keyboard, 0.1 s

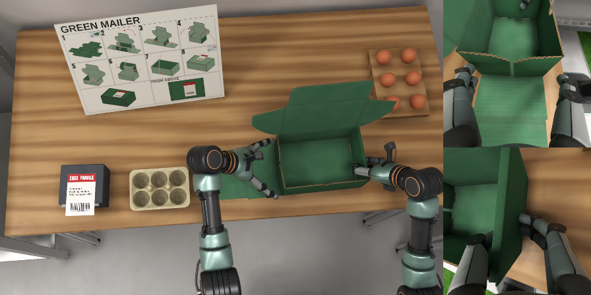R 390 1279 333, -37 83 41, 93 29 24, 6, tips 0 -12 144, 12 10 145, -12 11 146. L 134 1258 318, 75 66 7, 10 0 -100, 126, tips 0 77 144, 12 -77 145, -12 -76 145. Base. Camera 1322, 0 96 29, 100 0 0

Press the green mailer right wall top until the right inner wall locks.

R> x6
